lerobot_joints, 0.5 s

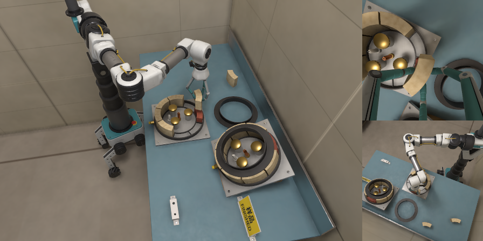R joints 75 91 -77 119 88 -87 52, 415 -513 151, 0 0 -100, 92 -40 0, 36, tips 0 -26 198, 19 13 198, -20 13 198. Torso joints 377. Base. Camera -58 -1292 1086, 26 57 -78, 89 -45 -4
{"j1.pos": 75.4, "j2.pos": 91.0, "j3.pos": -77.3, "j4.pos": 119.3, "j5.pos": 88.0, "j6.pos": -86.9, "j7.pos": 51.9, "grip.pos": 20, "thumb_x.pos": 0.0, "thumb_y.pos": -26.1, "thumb_z.pos": 198.5, "index_x.pos": 19.2, "index_y.pos": 12.8, "index_z.pos": 198.4, "middle_x.pos": -19.7, "middle_y.pos": 13.1, "middle_z.pos": 198.2, "t1.pos": 376.7, "forward.pos": 0.0, "left.pos": 0.0, "turn_left.pos": 0.0}

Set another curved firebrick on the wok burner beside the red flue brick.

{"j1.pos": 74.7, "j2.pos": 102.1, "j3.pos": -81.7, "j4.pos": 115.2, "j5.pos": 89.0, "j6.pos": -81.3, "j7.pos": 76.3, "grip.pos": 12, "thumb_x.pos": 0.0, "thumb_y.pos": -2.1, "thumb_z.pos": 191.4, "index_x.pos": -2.8, "index_y.pos": -8.2, "index_z.pos": 188.4, "middle_x.pos": 2.3, "middle_y.pos": -6.9, "middle_z.pos": 188.2, "t1.pos": 376.7, "forward.pos": -0.1, "left.pos": 0.0, "turn_left.pos": 0.0}
